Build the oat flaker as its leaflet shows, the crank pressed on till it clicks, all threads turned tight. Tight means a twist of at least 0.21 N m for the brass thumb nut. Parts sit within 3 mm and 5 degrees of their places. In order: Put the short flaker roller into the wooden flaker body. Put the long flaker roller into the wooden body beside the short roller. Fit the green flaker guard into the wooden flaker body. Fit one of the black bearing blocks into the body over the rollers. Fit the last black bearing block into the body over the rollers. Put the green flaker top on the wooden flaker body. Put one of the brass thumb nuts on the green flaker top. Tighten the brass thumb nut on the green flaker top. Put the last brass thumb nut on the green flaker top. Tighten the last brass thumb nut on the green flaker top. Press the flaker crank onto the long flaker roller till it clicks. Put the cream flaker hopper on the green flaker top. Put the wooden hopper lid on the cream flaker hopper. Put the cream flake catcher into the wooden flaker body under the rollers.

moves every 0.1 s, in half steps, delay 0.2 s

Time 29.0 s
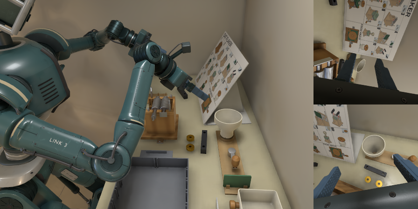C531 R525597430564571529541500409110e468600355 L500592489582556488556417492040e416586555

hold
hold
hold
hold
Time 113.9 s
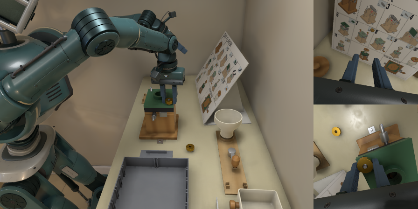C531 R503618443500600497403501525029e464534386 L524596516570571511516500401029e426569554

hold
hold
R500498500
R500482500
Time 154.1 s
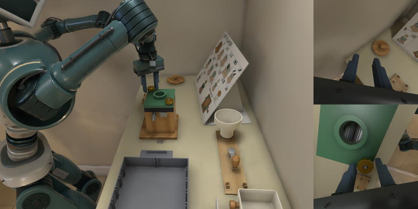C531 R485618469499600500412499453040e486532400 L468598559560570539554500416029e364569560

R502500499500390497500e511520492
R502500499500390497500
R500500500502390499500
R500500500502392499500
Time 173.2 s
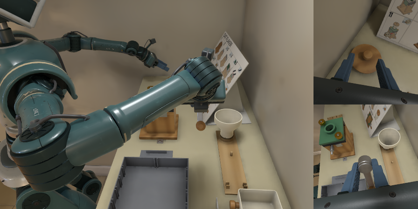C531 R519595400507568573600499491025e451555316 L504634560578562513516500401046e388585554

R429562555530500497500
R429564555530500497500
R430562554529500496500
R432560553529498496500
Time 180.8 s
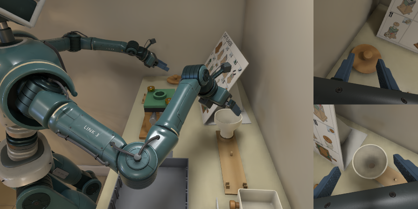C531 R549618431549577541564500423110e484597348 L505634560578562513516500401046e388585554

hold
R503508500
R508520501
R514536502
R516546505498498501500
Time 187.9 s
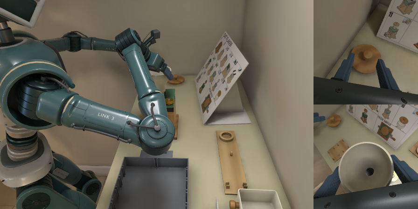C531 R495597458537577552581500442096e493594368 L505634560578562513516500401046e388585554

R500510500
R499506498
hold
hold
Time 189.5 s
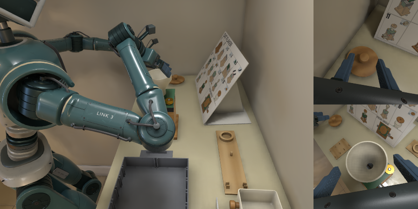C531 R491589454537577552581500442110e494590368 L508634558578562513516500401046e391585552

hold
R500500500
hold
L501506502
L507512502
L514524502
L521536502
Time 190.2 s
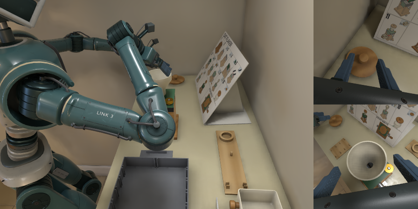C531 R491589454537577552581500442110e494590368 L508634559578562513516500401046e392586552

L524542505498500501500
L526546505
L525540504
L520534503
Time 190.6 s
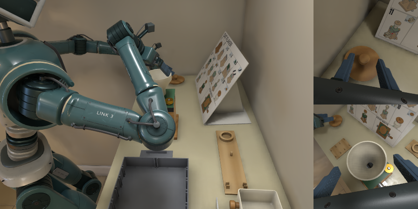C531 R491589454537577552581500442110e494590368 L512641559578562512516500401046e396589549

L514524502
L508512501
L504506502
hold
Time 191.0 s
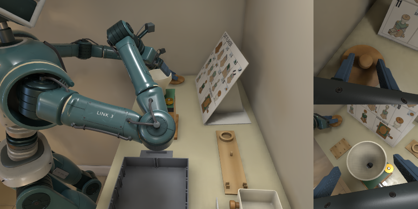C531 R491589454537577552581500442110e494590368 L516648560577562512516500401046e402593544

L500500500
hold
L500500500500502500460
L500500500500502500460
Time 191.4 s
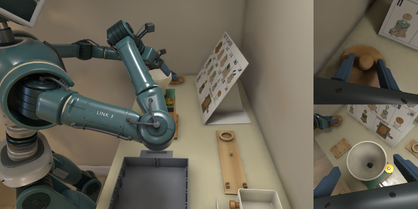C531 R491589454537577552581500442110e494590368 L517649560578562512516500401046e402593544

L500500500500500500460
L500500500500500500465
hold
hold
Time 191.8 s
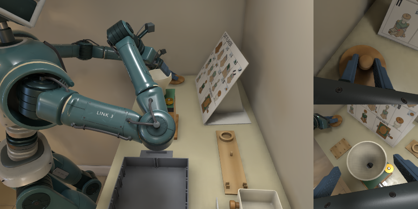C531 R491589454537577552581500442110e494590368 L517649560578562512515500401027e402593544

hold
hold
R500492500e503490498 L499492498
R500482500e505474496 L501482494
R500474500e506468495 L501464482
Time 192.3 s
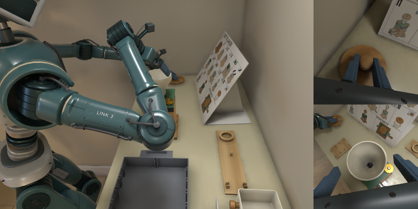C531 R491589454537577552581500442110e494589368 L517648560578562512515500401026e402593544

R500470500e506468498 L501446464500504500500
R499474498e504474499 L501434444500506500500
R499480498e503480498 L502428429500508500500
R500490500 L501426420500510500500
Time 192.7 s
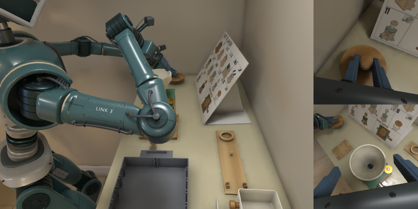C531 R491583454537577552581500442110e495584368 L517640555578562511514500401026e401590546

R500496500 L502422419499510498500
R500498500 L502422419499510498500e507462502
L501424420500510500500
L501424417500510500500
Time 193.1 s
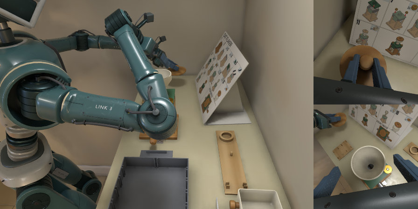C531 R491582454537577551581500442110e496581368 L517624538578562505507499400026e400583548

L502426419500510500500
L502426419500510500500
L501424420500508500500
L501422417499508498500
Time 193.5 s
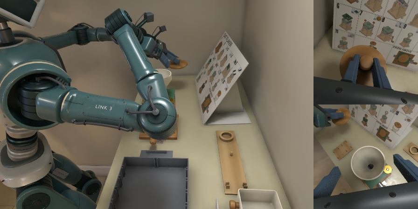C531 R491581454537577551581500442110e496581368 L517606519579562499499500400026e404574546

L502424419500510500500e528458477
L502426419500510500500e525452474
L501424420500510500500
L500428423500510500500
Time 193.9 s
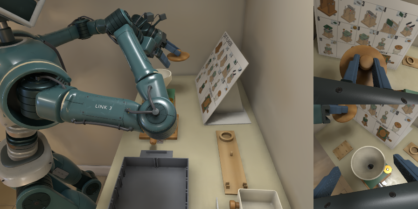C531 R491581454537577551581500442110e496581368 L518590501579562494493500400026e409564542

L499428428499508498500
L500450446499506498500
L501466464500504500500
L501484484
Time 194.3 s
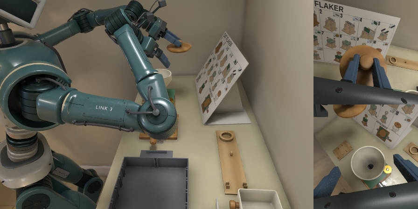C531 R491581453537577551581500442110e496581368 L518576487578561490487500401026e414557535

hold
hold
B499501499
B492505491
B480512477
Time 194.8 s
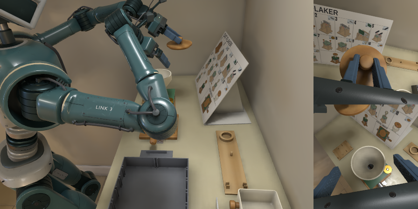C531 R491581454537577551581500442110e496581368 L518574485578562489486500401026e415556534

B467520463
B458527452
B455530448
B457528451
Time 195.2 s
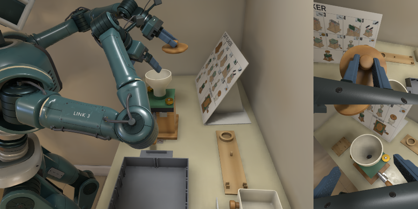C531 R482582445541577548577500436110e483581361 L511574474577562483478500402026e413556532

B465523459
B476515472
L503502500 B490506488
hold
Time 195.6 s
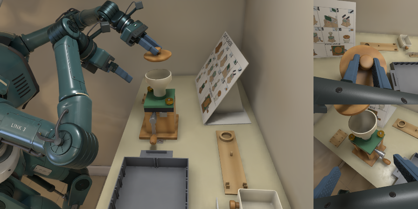C531 R462581431547577542567500426110e451581348 L495574456574562473465500406026e406556527

hold
hold
hold
hold
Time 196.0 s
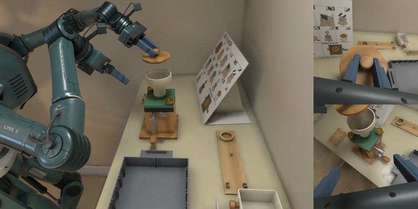C531 R462582431547577542566500425110e447581346 L495574455573562472464500407026e405556526

hold
R504500492500504500500 L492504489
R510498480502508499500 L478506474
R522496462502514496500 L463512453
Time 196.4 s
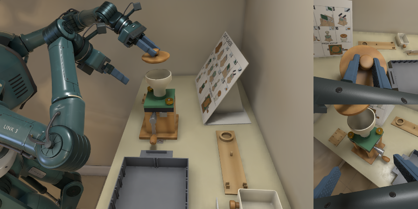C531 R461581431548577542566500425110e447581346 L494574455573562472464500407026e405556526

R530496446502518496500 L450518435
R535494430502522496500 L443522425
R538494420502522496500 L445520429
R544494421502522496500 L457514445
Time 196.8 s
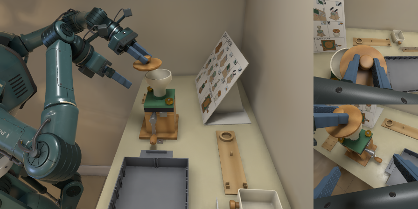C531 R467581422554576537557500418110e443581340 L485577444574562472464500407026e406555524

R549494432502524496500 L473510463498502501500
R564494453501524494500 L487506482
R579496472501524494500
R584498486502522496500
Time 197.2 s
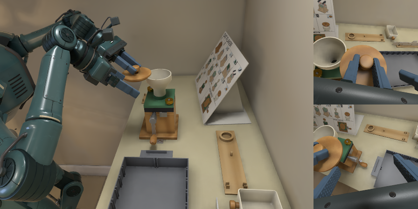C531 R479579405562573527541499409110e435581328 L477580433573562471464500407026e408555519

R580496494502518496500
R562496497502514496500
R539498499
R517498500502504499500
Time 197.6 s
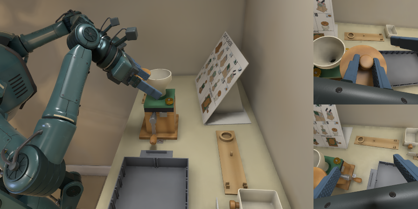C531 R494579404567571520529500404110e438582332 L477580434573562471464499407026e408555519

hold
hold
hold
R500500500 L507500510
L518502521
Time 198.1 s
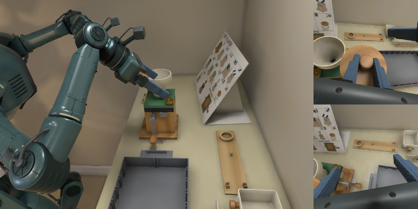C531 R497579403568571519526500403110e439582334 L477580434573562471464499407026e408555519

L534504540
L546508553503500500500
L556508563
L555508564e491510522
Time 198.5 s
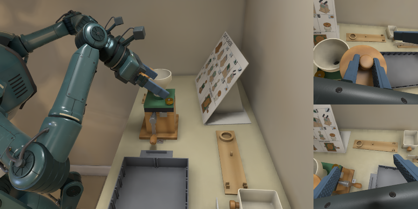C531 R497579403568571519526500403110e439582334 L481581438573562471464499407026e408556521

L547508554500502500500e491508519
L538510544
L522512526
L509508513
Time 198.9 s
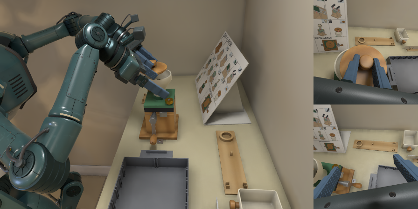C531 R497579404568571519526500403110e439582334 L493583452572562471463500407026e406559526

hold
L500500500
hold
hold
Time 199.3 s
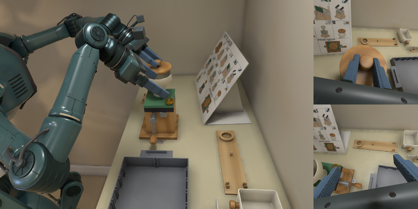C531 R497579403568571519526500403110e439582334 L495584454573562471463500407026e406560526

L499502498
L500506497
L500514497503500500500
L499518498
L499520498
L500518500
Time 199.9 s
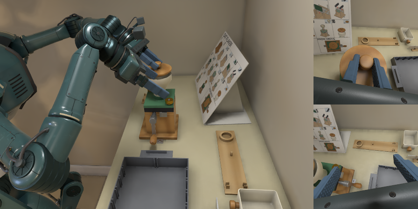C531 R497579403568571519526500403110e439582334 L495587454572563472463501407026e406561526

L501516502
L500510503
L498504501
hold
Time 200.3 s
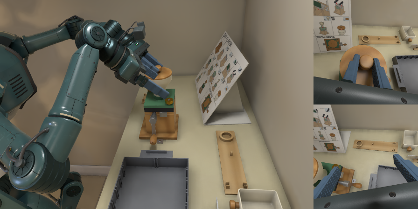C531 R497579403568571519526500403110e439582334 L495590454573563472463501407026e406563527

hold
L500504500501500502516
hold
hold
hold
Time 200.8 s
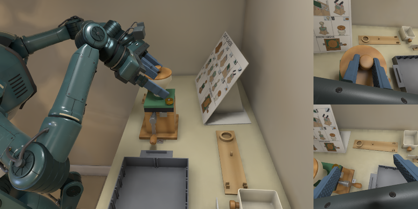C531 R497579403568571519526500404110e439582334 L495590454572563472463501407032e406563527

R502502499500500500460 L500498500
R507510492500502500460 L490484503
R514520482500504500460 L479468508
R527538465498508501460 L468454514
